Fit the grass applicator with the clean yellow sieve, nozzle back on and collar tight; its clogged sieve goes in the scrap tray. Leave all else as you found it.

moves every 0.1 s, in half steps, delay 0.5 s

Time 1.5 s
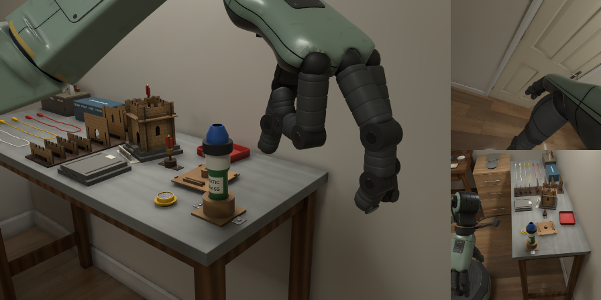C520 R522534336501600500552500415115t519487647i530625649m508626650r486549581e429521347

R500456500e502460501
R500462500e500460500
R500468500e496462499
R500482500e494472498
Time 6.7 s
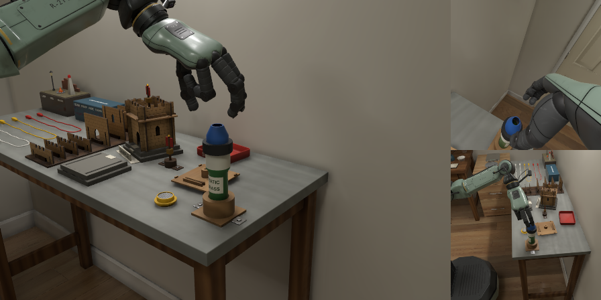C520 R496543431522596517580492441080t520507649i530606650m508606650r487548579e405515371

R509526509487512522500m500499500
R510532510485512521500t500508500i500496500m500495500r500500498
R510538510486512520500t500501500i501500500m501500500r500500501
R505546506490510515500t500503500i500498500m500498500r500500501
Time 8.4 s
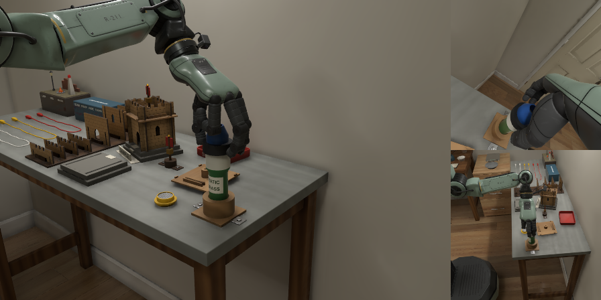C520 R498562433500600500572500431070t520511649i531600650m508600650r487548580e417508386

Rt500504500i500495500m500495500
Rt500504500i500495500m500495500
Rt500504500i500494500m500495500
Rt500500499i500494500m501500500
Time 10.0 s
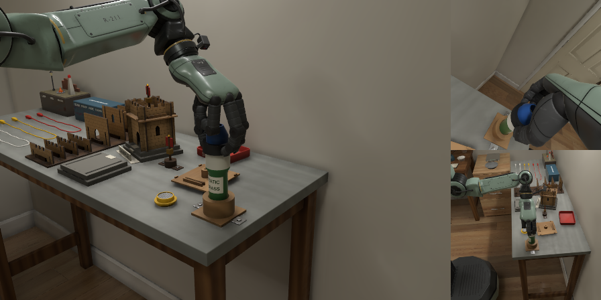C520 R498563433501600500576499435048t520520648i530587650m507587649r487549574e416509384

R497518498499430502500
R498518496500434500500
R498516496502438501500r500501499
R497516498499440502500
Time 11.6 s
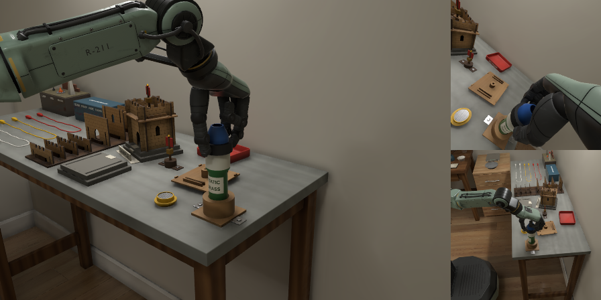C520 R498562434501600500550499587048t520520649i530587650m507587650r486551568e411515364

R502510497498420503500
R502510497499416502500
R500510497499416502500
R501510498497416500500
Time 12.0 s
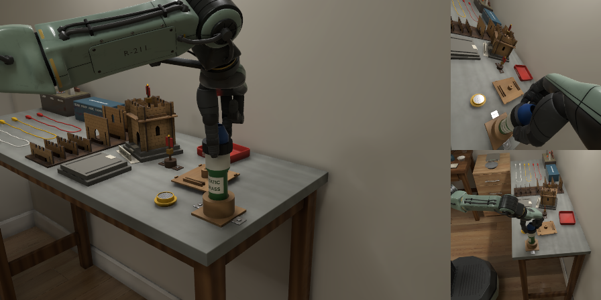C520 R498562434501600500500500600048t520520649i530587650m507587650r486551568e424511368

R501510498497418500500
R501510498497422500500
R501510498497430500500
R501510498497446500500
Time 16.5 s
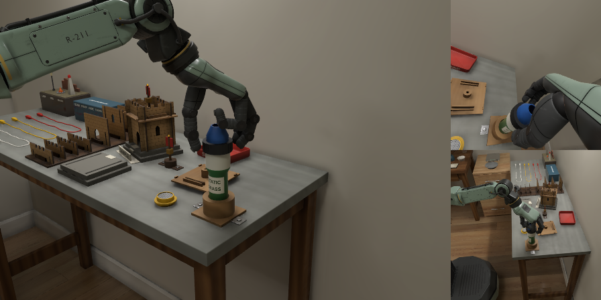C520 R498562433499600501597500524066t520513648i531599650m508599650r487549580e405516366

R499500502497580500500
R500500500497582500500
R500500500499578502500
R500498500498574503500
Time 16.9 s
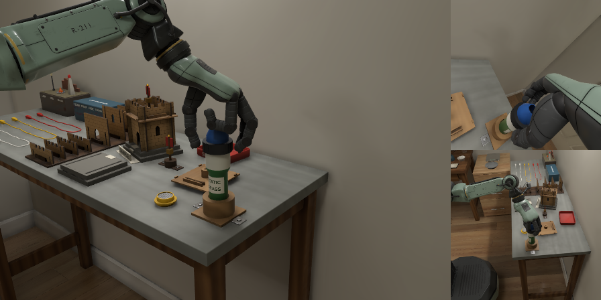C520 R498562433500600501598500481066t520513648i531599650m508599650r487549580e408514372

R500498500498564503500
R500498500499550502500
R500498500499532502500
hold
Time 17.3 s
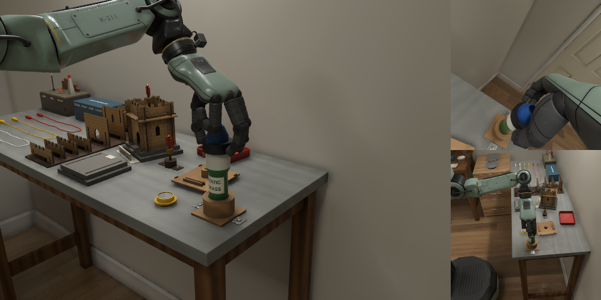C520 R498562433501600501564500424066t520513648i531599650m508599650r487549580e420506389

hold
hold
hold
Rt500504500i500497500m500496500
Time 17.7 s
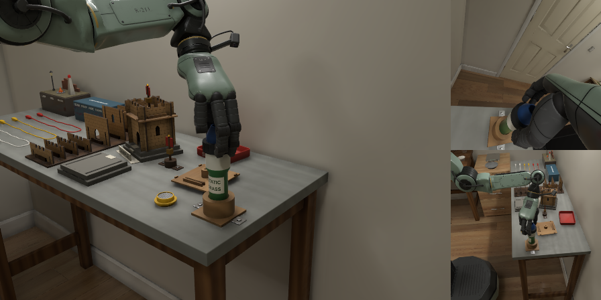C520 R498562433501600500525500403066t520513648i531599650m508599650r487549580e429498398

Rt500505500i500495500m500495500
Rt499505500m500495500
Rt499504500i500495500m500495500
Rt500504500i500495500m500495500
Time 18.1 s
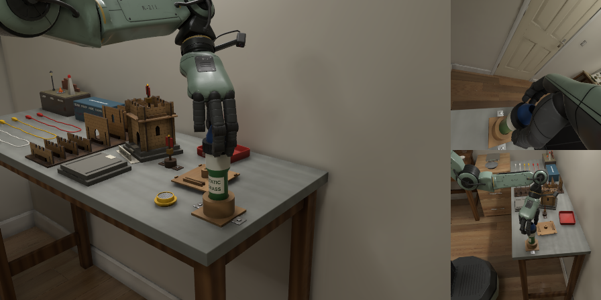C520 R498562433500600500523500403066t520513648i531599650m508599650r487549580e430498398

Ri500494500m500495500
Rt500499500i500494500m501500500
Rt500504499i500497499m500498499
Rt501517498i499493499m500493498r500500497
Rt502529494i499489497m499487496r500500496
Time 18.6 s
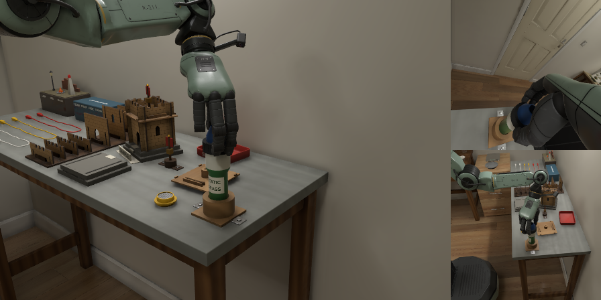C520 R498562433500600500523500403055t519519649i531593650m508592650r487549580e430498398

R500504500t503531493i498486497m500485496
R498510499t503531493i498484497m500484496r500500497
R498512499500492500500r500500497
R498512499500478500500t502530493r500500497
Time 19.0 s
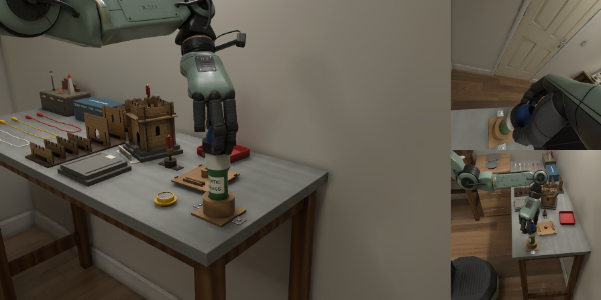C520 R498562433500600500523500403052t519519648i531589650m508590650r487549580e430498398

R498512499500460503500r500501497
R498512499499438502500t502531493r500501497
R498512499500422500500
R496512499500418500500r500501497
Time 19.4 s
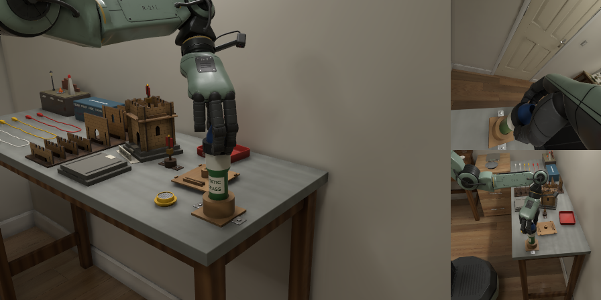C520 R498562433500600500523500403049t520522648i531589650m508590649r487549576e430498398

R497512498500418500500
R498512499500420500500
R498512499500422500500r500501498
R500512497500428500500
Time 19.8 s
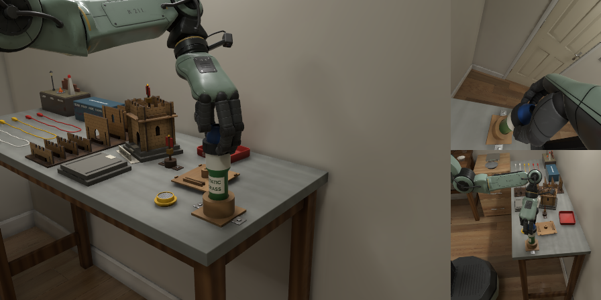C520 R498562433500600500551500414048t520521648i530588650m508589649r487550572e423504392

R497512498500432500500
R498512499500436500500
R500512497500438500500
R500512497502440501500
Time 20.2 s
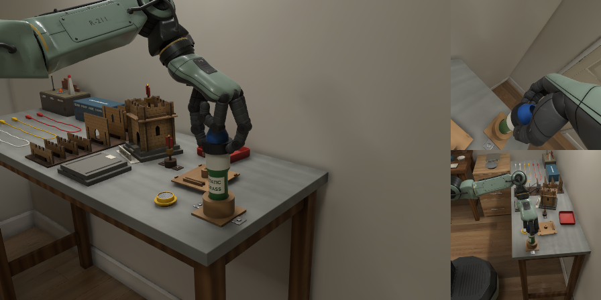C520 R498562434500600500594500466048t520521648i530588650m508589649r487551569e410513375

R500512497502442501500
R500512497500442500500
R498512499500442500500
R498512499500442500500
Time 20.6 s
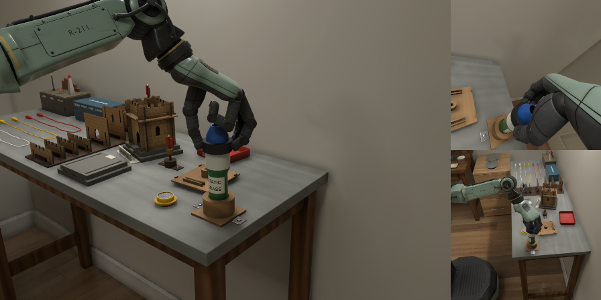C520 R498562434500600499599500516048t520521648i530588650m508589649r486551567e405516367

R500512497500444500500
R500512497500442503500
R501512498500438503500
R501512498499436502500t501531493i499485497
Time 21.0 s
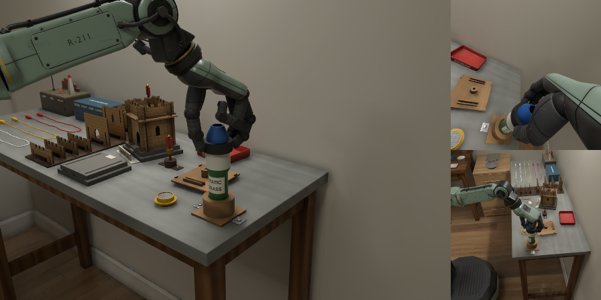C520 R498562433500600500582500557048t520521648i530588650m508589650r486551567e406516364

R501512498499434502500
R498512499499430502500
R501512498499424502500
R501512498499420502500
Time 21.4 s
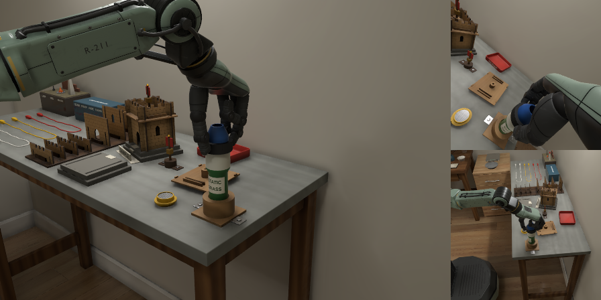C520 R498562433500600500550500586048t520521648i530588650m508589650r486551567e413514365

R501512498499416502500
R501512498499414502500
R500512500499414502500
R500512500499416502500
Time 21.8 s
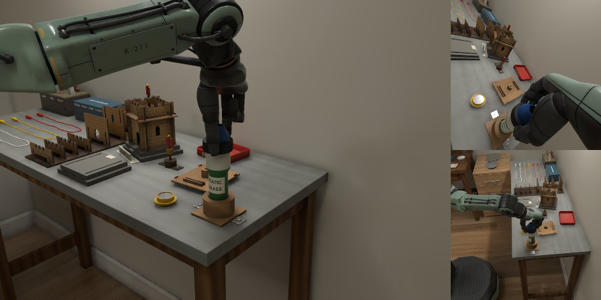C520 R498562433501600500508500600048t520521648i531588650m508589650r486551567e422511367

R500512500499420502500
R500512500497426500500
R500512500497438500500
R500512500497454500500
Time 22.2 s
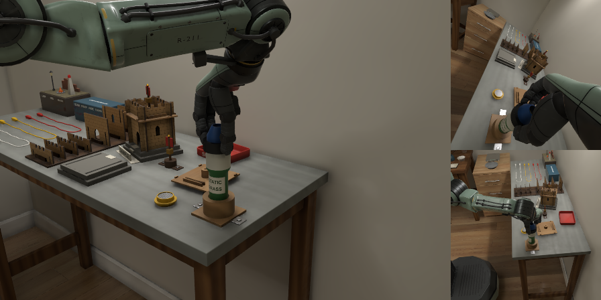C520 R498562433501600501441500581048t520521648i531588650m508589650r486551567e443499377

R500512500497474500500
hold
hold
R500506500t500527494i498487497m499487496
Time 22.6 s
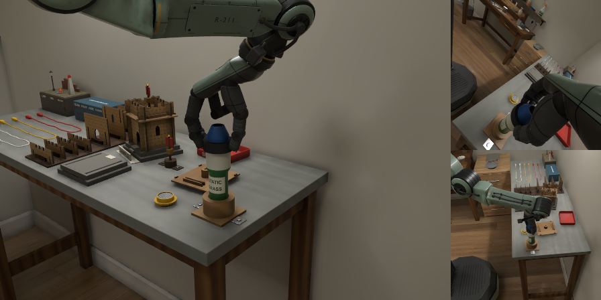C520 R498561433500600501407500536048t520521648i531588650m508589650r486551567e455486388

R500500500t500511498i499495499m500494499
R500500503t501500500i500501500m501500500
Rt500499500m501500500
R500500500i500501500m500501500
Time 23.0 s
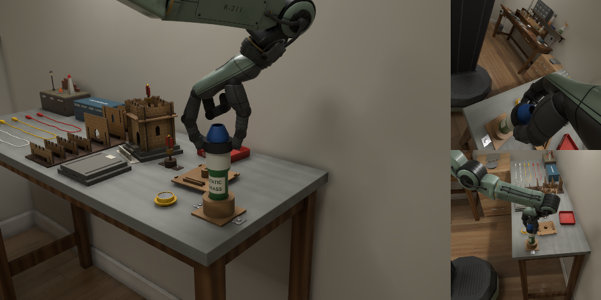C520 R498561433500600500402500520048t520521648i531588650m508589650r486551567e457482391

Rt499500500
Rt500499500i500502500m500502500
R500502500500502500500t500495500i500507500m500506500r500499502
R500500500500514500500t500492500i500510500m500509500r500499506
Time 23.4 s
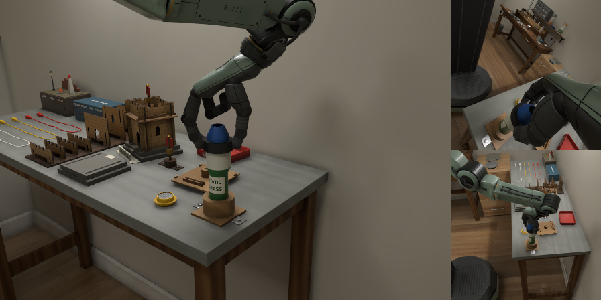C520 R498561433500600500402500520050t520520648i531589650m508590650r486551567e457483391

R500500500500530500500t500495500i500507500m499506500r500497508
R498500499500552500500t500499500i500502500r500498508
R498500499500570500500t500501500r500499506
R498502499500580500500r500500504
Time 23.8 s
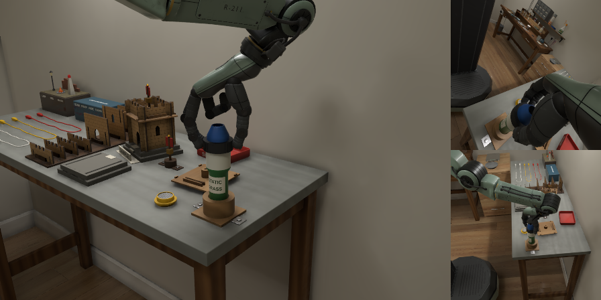C520 R498561433500600500402500520054t520518649i531591650m509592650r486551567e457483391

R501502498503586500500
R500502500503586500500
R497500500501586498500r500500501
R498500499501584498500
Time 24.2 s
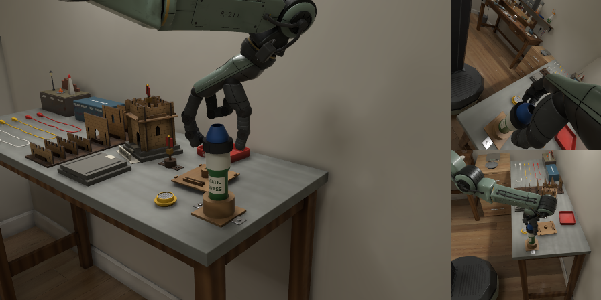C520 R498561433500600499413500549067t520513649i531599650m508599650r487548576e450492383

R498502499501580498500
R500502500500578500500
R500500500500572500500
R500500500501566498500
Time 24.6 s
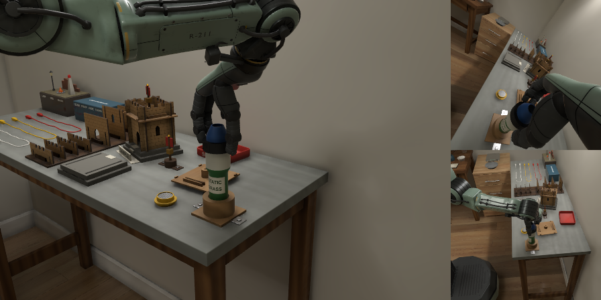C520 R498561433500600500460500592067t520513649i531599650m508599650r487548579e434506372

R500502500500564497500
R499502502500562497500
R499500502500560497500
R500500500500558497500
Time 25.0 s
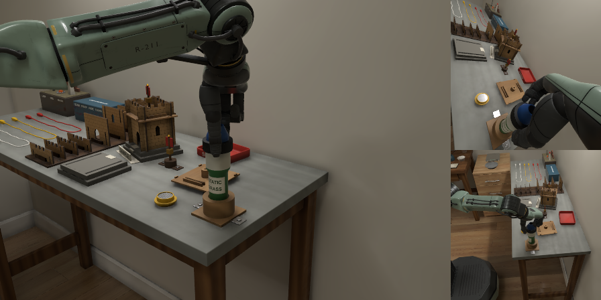C520 R498561433499600500520501598067t520513649i531599650m508599650r487548580e418513366

R500500500498558499500
R502500501498558499500
R500500500498556499500
R500500500498556499500
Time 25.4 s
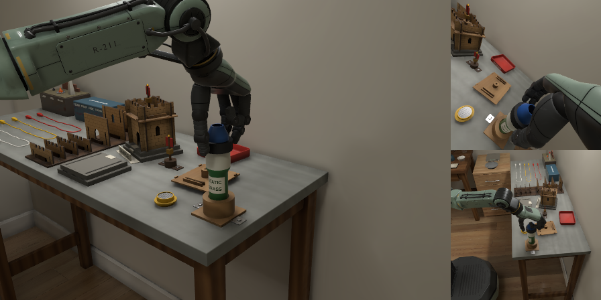C520 R498561433499600500563500577067t520513649i531599650m508599650r487548580e408516364

R500500500500558500500
R500502503500562500500
R500502503498564499500
R500500500497566500500
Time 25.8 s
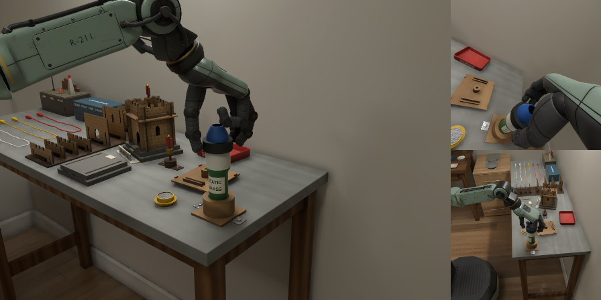C520 R498561433499600500591500542067t520513649i531599650m508599650r487548580e405516365

R500500500497572500500
R500500503497576500500
R500500503499580502500
R502500501499584502500
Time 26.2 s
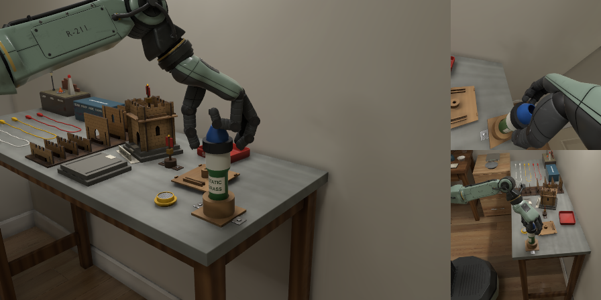C520 R498561433500600501600500497067t520513649i531599650m508599650r487548580e407515370

R500498500499582502500
R500498500498574503500
R500498500498560503500
R500498500499544502500
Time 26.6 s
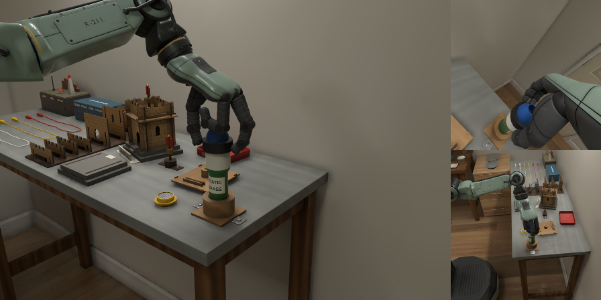C520 R498561433500600501583500444066t520513649i531599650m508599650r487548580e415510383

R500498500499524502500
hold
hold
Rt500501500i500499500m500499500
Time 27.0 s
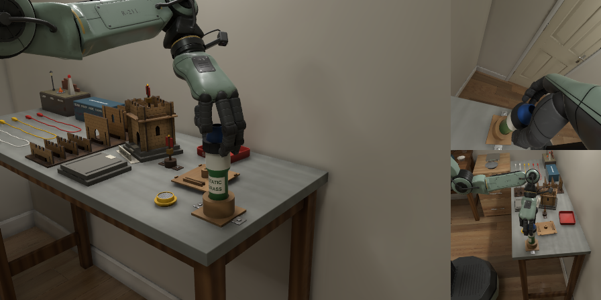C520 R498561433501600501538500407066t520513649i531599650m508599650r487548580e427501396

Rt500505500i500495500m500495500
hold
Rt500505500i500495500m500495500
Rt500504500i500495500m500495500
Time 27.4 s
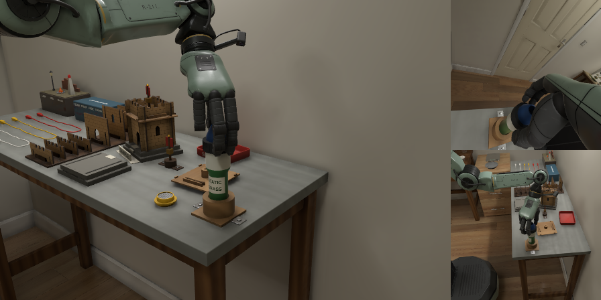C520 R498561433500600500523500403066t520513649i531599650m508599650r487548580e430498398

Rt500504500i500495500m500495500
Rt500504500i500495500m501495500
Rt500499500i499499500m501500500
Rt500509499i499496499m500496499r500500499
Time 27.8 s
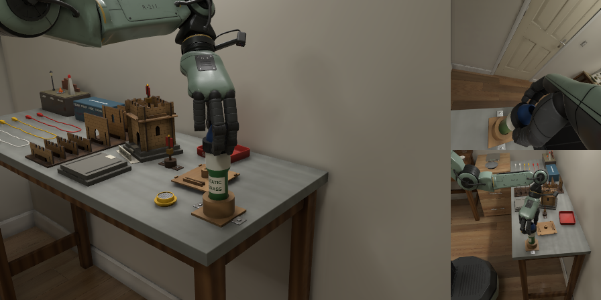C520 R498561433500600500523500403058t520517649i531594650m508595650r487548580e430498398

Rt501521496i499491498m499491497r500500496
Rt502532493i499485497m499486496
R498506499r500500496
R498512499t503531493i498484497m500484496r500500497
R497512498500488500500r500500497
R498512499499474502500r500500497
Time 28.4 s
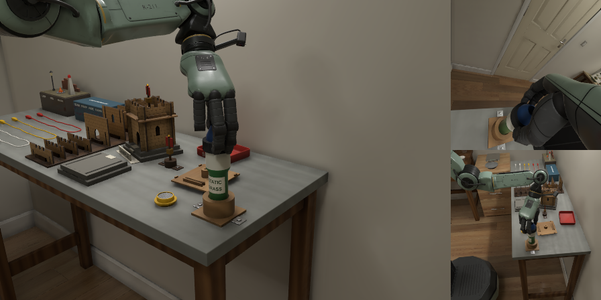C520 R498561433500600500523500403051t520520649i531590650m508590650r487549579e430498398

R498512499499452502500r500501497
R498512499502432501500
R496512499500420500500t501531493r500501497
R496512499500416500500
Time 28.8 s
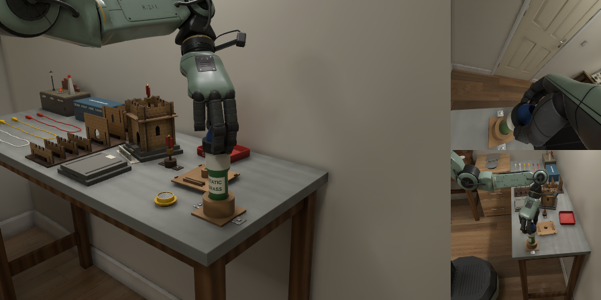C520 R498561433500600500524500403049t520522648i531589650m508589649r487549574e429499397

R498512499500418500500
R498512499500422500500r500501498
R497512498500424500500
R498512496500428500500
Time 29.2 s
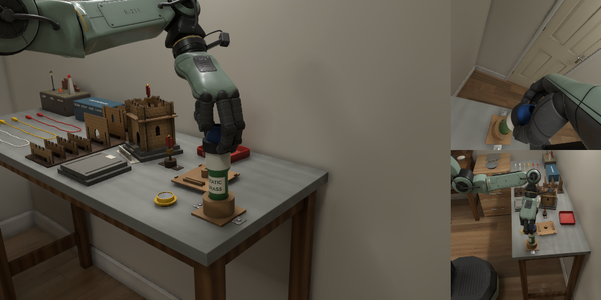C520 R498561433500600501561501420048t520521649i531589650m508589649r487550571e419507388

R500512497500434500500
R500512497500438500500
R500512497502438501500
R498512496502440501500
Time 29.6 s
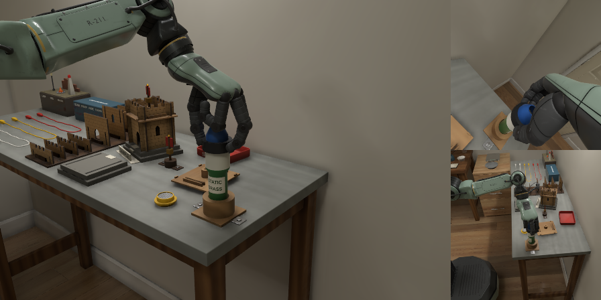C520 R498561434500600500593500463048t520521649i531588650m508589649r487550569e411512377

R500512497500442500500
R500512497500442500500
R500512497500444500500
R500512497500444500500
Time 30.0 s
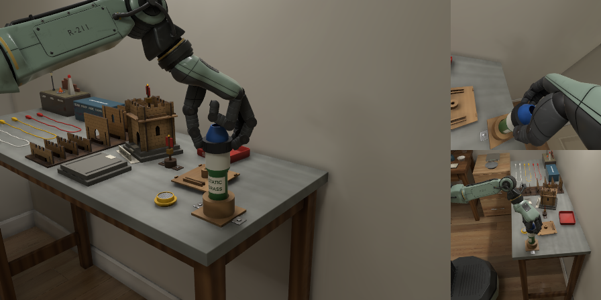C520 R498561434500600500598500519048t520521649i531588650m508589649r487551568e405516366

R500512497500442503500
R500512497500440503500
R500512497500438500500
R501512498500436500500
